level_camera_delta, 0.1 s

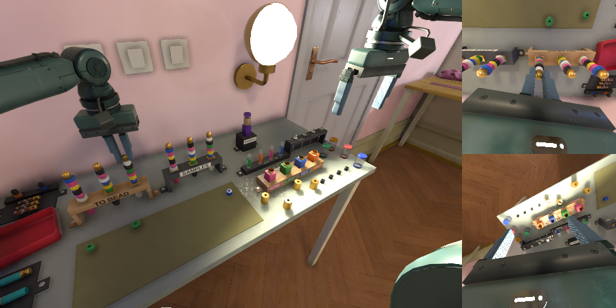R 303 178 436, 0 100 0, -96 0 -30, 110. L -268 288 388, 1 100 0, -95 1 -30, 16. Base. Camera 1209, 0 59 81, 100 0 0

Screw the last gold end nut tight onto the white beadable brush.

R500500500 L500503500501558500485 B500500500
